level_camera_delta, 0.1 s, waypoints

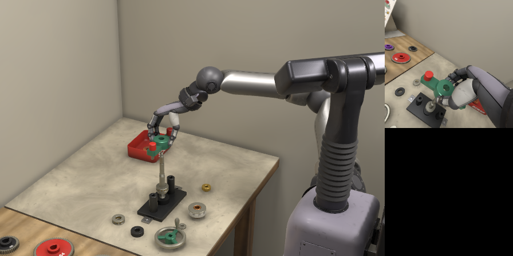R -71 792 1377, -17 92 -35, -89 0 45, 37, tips 12 15 104, 18 64 105, 3 65 105, -10 57 102. Base. Camera 1848, 1 48 88, 100 -1 0

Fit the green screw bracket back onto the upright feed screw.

R500520500500501500485t503534488i499477494m501487496r500498500 B500500500
